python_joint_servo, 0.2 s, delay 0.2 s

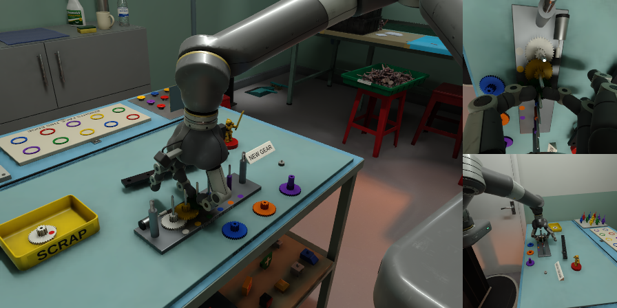R joints 38 64 73 115 -97 73 41, 549 142 48, 9 2 -100, 98 17 9, 8, tips 0 -18 157, 30 94 176, 0 14 160, -30 95 176. Torso joints 733. Base. Camera 34 471 493, 68 -55 -49, -62 -79 3
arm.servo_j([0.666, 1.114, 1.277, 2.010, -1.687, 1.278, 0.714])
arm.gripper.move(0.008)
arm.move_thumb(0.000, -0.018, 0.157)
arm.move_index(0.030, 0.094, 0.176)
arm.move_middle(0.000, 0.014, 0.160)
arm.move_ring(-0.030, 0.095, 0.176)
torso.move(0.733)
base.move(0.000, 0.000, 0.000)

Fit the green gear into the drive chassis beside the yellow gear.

arm.servo_j([0.672, 1.099, 1.291, 2.010, -1.668, 1.286, 0.696])
arm.gripper.move(0.015)
arm.move_thumb(0.000, -0.022, 0.157)
arm.move_index(0.030, 0.095, 0.176)
arm.move_middle(0.000, 0.018, 0.160)
